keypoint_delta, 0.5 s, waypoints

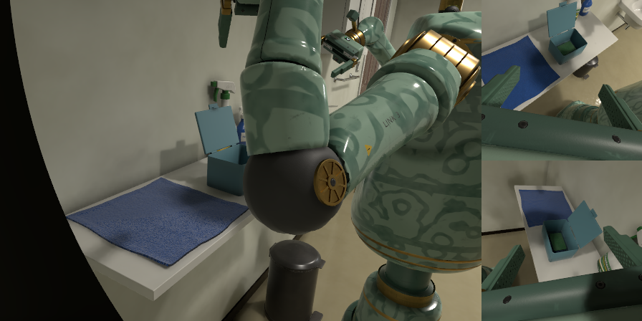R 233 37 1043, -76 46 -46, -64 -44 63, 110. L 32 -9 584, -12 63 77, 98 -5 19, 110. Camera 393, 2 32 95, 100 -6 0

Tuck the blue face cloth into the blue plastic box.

R500500500 L476500507482503505489507480
